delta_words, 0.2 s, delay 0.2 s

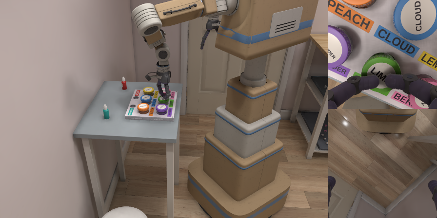R 269 621 1647, 1 100 -2, -84 0 -54, 126, tips 0 -74 146, 0 74 147. L -15 728 1225, 0 100 0, -43 0 90, 6, tips 0 11 130, 0 -12 130. Base. Camera 1559, -1 54 84, 100 2 0

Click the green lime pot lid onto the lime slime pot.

R right 1i500500500 L right 2 down 19 close 6t500493500i500507500 B500500500
